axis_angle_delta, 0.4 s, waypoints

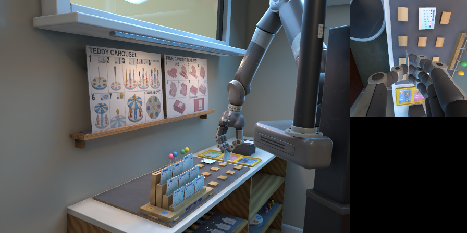R 524 59 146, 13 7 -99, 78 61 15, 0, tips 0 -13 175, 30 7 178, 0 7 178, -30 8 178. Base. Camera -671 697 478, 94 -30 -14, -30 -95 3

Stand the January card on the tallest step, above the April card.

position: -5.7 13.4 4.2; rotation: -0.95 -0.10 -0.29 2.0; thumb: 0.0 0.7 -0.3; index: 0.0 -0.4 -0.2; middle: 0.0 -0.4 -0.2; ring: 0.0 -0.3 -0.1
base: 0.0 0.0 0.0
